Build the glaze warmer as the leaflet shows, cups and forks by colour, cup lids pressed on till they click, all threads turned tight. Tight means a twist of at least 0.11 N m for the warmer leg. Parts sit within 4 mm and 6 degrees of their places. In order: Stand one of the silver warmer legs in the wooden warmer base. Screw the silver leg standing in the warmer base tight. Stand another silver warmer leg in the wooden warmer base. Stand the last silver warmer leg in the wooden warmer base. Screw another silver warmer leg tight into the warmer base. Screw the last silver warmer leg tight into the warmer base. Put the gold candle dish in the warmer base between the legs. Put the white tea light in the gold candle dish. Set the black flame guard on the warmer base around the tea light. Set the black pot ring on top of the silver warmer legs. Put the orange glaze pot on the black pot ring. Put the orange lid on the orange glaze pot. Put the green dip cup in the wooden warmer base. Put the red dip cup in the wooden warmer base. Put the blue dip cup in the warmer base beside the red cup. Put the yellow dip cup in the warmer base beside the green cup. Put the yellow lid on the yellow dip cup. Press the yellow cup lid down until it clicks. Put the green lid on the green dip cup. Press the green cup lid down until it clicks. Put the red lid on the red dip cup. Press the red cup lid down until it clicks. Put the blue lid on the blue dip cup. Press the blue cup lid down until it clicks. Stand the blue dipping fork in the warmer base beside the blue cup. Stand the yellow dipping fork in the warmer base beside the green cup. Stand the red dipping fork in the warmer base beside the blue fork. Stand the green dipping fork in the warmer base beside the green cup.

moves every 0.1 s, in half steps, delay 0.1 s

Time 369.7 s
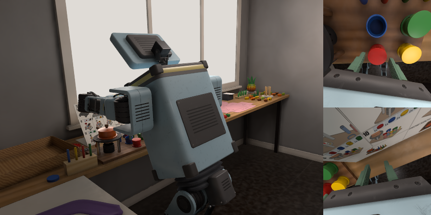C513 R505622662500600500587500550040e581556653 L454628604500600500588500547067e405558548

hold
hold
hold
L500500500500500500480
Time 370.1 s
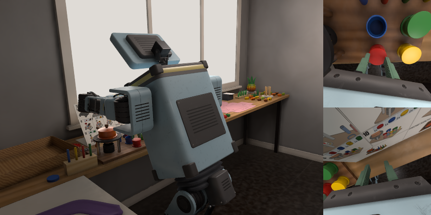C513 R505622662500600500587500550040e581556653 L454628605500600500588500547042e405558548

hold
hold
hold
L500504500
L500514500
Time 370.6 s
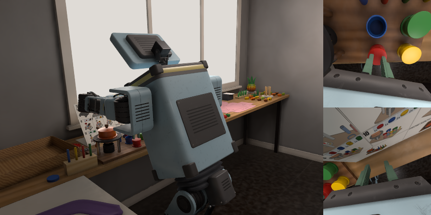C513 R505622662500600500587500550040e581556653 L454628605500600500588500547022e405558548

L500520500
L500520500
L501524499
L501530499
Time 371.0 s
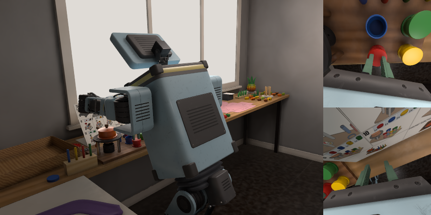C513 R505622662500600500587500550040e581556653 L454630605499600500588500547022e405559548

L500534500
hold
L501528499499500499506
L501516499e500502500
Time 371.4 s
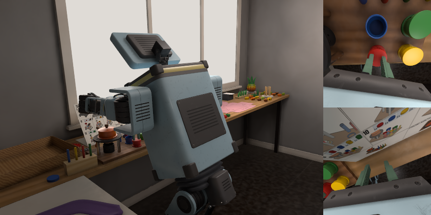C513 R505622662500600500587500550040e581556653 L454630605499600500588501547022e405560548

L501500499499500499514e499492501
L499482499
L499466499500500500505
L500464500
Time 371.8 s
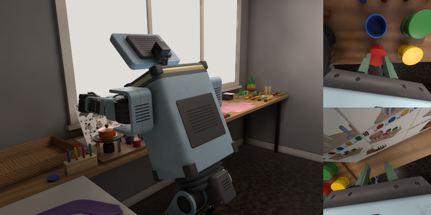C513 R505623663500600500587500550040e581557653 L454629605500600499588501547036e405558549

L501480499
hold
hold
L500500500
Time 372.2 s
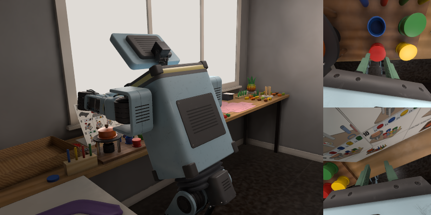C513 R505622663500600500587500550040e581557653 L454624605500600500588500547040e404555548

hold
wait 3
L499480499500498500500
L496458496500494500504
L485434486500490500500
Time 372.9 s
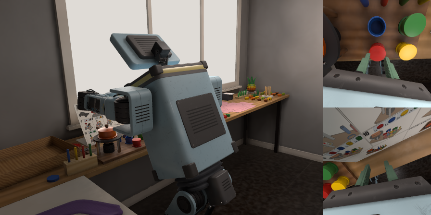C513 R505622663500600500587500550040e581557653 L454622604500600500588500548040e404555548

L471422473500488500503e472452465
L451428456500486500500e460454449
L436446442500484500503e450466431
L429468433500486500500e445482418
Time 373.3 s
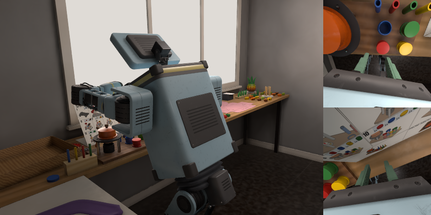C513 R505622663500600500587500550040e581556653 L448606599499600500583500555047e398545540

L423480430500486500500e446488408
L420494427499486499500
L420498427499488499505
L421502426499490501500
